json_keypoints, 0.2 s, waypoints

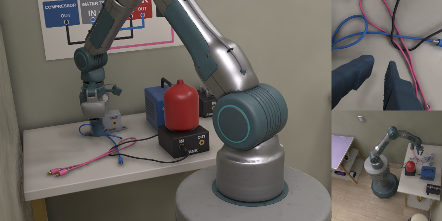R 426 437 71, 9 3 -100, -98 -15 -10, 23. Base. Camera -913 107 606, 94 8 -33, 6 -100 -5
{"arm": {"points": [414.8, 432.8, 190.2, 446.7, 440.0, 72.8, 404.8, 433.6, 68.8]}, "base": [0.0, 0.0, 0.000]}

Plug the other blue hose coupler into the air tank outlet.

{"arm": {"points": [407.3, 423.8, 191.3, 427.9, 434.6, 71.7, 388.4, 418.6, 71.0]}}
